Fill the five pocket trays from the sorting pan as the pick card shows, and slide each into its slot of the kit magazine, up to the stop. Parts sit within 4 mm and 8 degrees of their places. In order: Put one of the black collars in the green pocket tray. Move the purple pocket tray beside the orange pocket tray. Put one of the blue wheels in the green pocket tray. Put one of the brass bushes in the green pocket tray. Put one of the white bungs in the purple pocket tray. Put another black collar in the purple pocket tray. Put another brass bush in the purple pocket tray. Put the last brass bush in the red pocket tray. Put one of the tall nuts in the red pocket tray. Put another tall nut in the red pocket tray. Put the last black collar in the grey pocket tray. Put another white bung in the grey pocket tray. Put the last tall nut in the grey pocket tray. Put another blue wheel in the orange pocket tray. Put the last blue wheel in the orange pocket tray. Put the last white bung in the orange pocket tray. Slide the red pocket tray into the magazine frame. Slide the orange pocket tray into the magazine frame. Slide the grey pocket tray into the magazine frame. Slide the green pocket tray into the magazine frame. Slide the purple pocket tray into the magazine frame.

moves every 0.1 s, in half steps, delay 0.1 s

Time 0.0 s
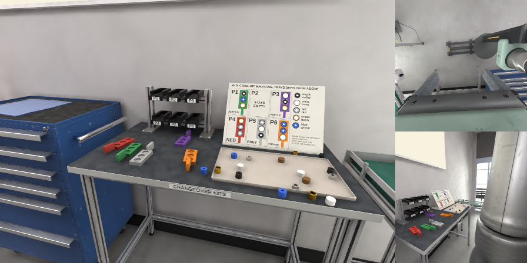C520 R444503289500600500403500523110e361456324

hold
B500498500
B500491500
B500483500
B500474500
B500466500
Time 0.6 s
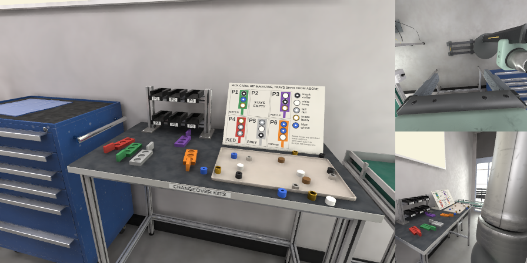C520 R449503288500600500403500523110e365456323

B500458500
B500452500
B500446500
B500441500
B500437500
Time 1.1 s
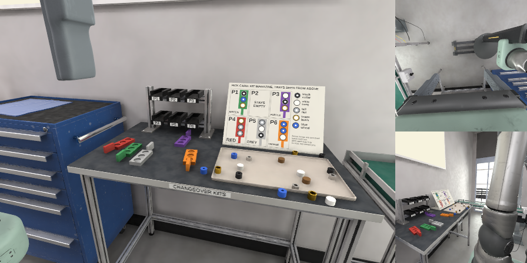C520 R474503282500600500403500523110e388456317

B500435500
B500433500
B500431500
B500431500
B500433500
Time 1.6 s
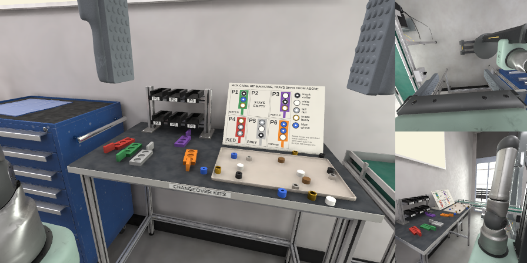C520 R510503273500600500403500523110e424456309

B500435500
B500438500
B500443500
B500448500
B500455500
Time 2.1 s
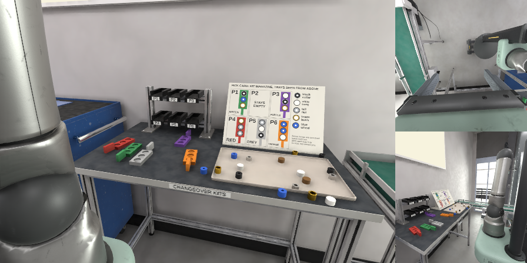C520 R544503265500600500403500523110e458456301

B500461500
B500468500
B500476500
B500485500
B500494500
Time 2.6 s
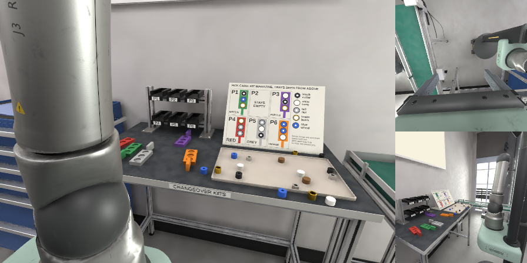C520 R562503261500600500403500523110e478456296

hold
hold
hold
hold
R497512521500498500500
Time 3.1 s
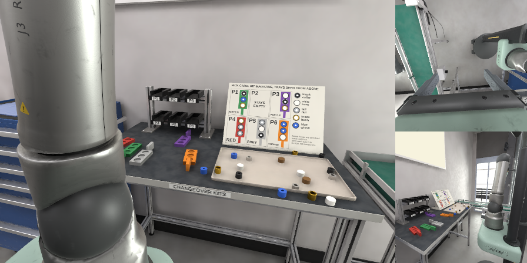C520 R562503261500600500403500523110e479456296

R492526544500494500500
R488540568500492500500
R484548581500492500500
R483552588500490500500
R485552590500490500460
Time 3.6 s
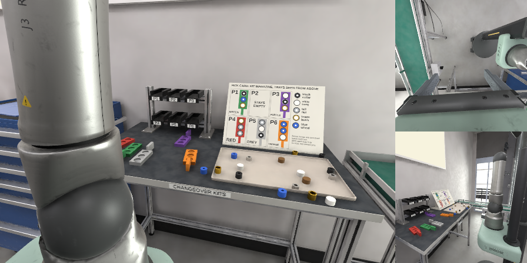C520 R559513277500600500401500517110e474455304

R485552587500490500460
R485552590500490500460
R485552590500490500464
R483552588500490500500e483502527
R483552588503490500500
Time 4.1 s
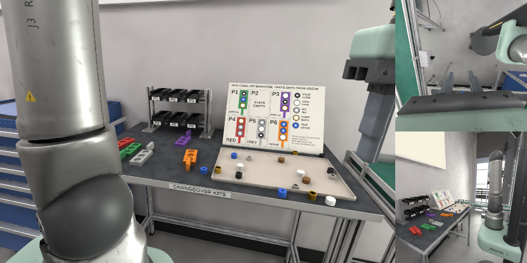C520 R555528302500600499400500507034e467455312

R485552587503490500500
R486552588500488500500
R485552590500488500500
R485552590500490500500
R485550587501490499500
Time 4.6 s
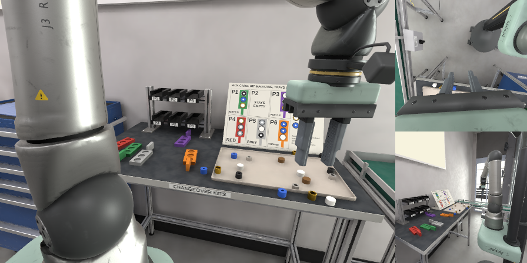C520 R550542327500600500400500497034e465455315

R483552588501490499500
R483552588500490500500
R486552588501490501500
R486552588501490501500e584510463
R485552590501490499500e597518470
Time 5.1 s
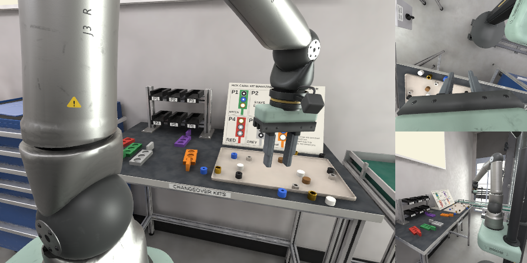C520 R546557351500600499401500487034e477456309

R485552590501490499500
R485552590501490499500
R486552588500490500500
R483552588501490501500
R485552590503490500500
